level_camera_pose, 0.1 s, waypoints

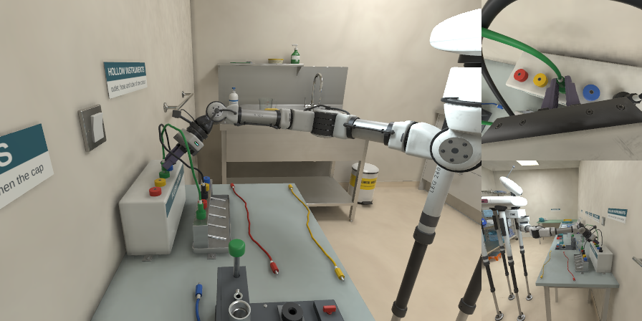R -227 293 758, -67 64 -37, -49 -1 87, 14. Base. Camera 1325, 0 35 94, 100 -1 0
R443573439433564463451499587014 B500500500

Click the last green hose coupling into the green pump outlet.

R443580439433564462451500587000
